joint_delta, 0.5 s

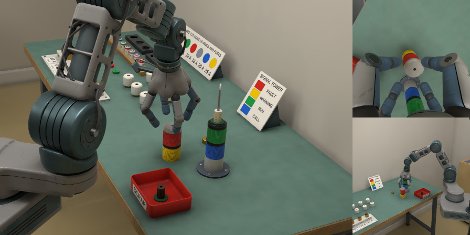R joints 72 -71 23 105 -1 42 43, 541 -157 128, 17 1 -98, 72 -69 12, 63, tips 0 -41 157, 41 0 157, 0 41 157, -42 0 158. Torso joints 596. Base. Camera -675 -788 852, 79 40 -47, 47 -88 5

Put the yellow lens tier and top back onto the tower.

R485515552491502452495501i500500500m500500500r500500500 B500500500
